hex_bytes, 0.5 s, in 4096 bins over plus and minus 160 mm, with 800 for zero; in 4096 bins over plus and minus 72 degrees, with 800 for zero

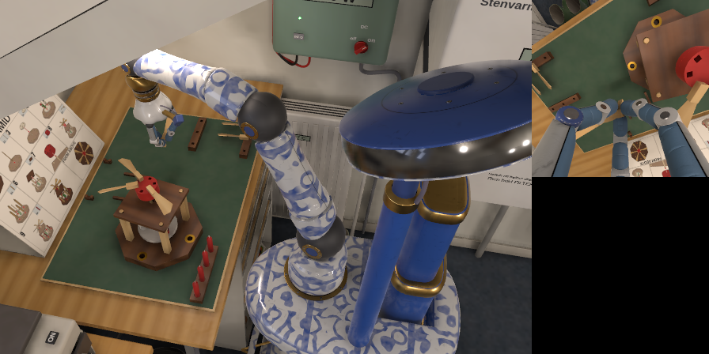R -256 1001 961, 9 100 1, -93 9 -37, 8, tips 0 -12 147, 8 4 146, -12 7 146. Base. Camera 2062, 0 77 64, 100 0 0

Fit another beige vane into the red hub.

B8E9BC6E68407F3C75FFF80080080080E80180D7FF7F17FF800800800
